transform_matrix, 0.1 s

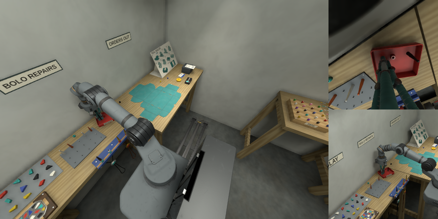R 705 -106 865, 0 0 -100, 18 -98 0, 11. Base. Camera -21 101 1598, 33 -57 -75, -86 -50 0
matrix: 0.984 0.178 -0.002 0.705 0.178 -0.984 -0.003 -0.106 -0.003 0.003 -1.000 0.865; gripper: 0.011
base: 0.000 0.000 0.000

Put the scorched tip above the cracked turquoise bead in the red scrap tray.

matrix: 0.984 0.178 -0.002 0.705 0.178 -0.984 -0.004 -0.106 -0.003 0.004 -1.000 0.865; gripper: 0.026
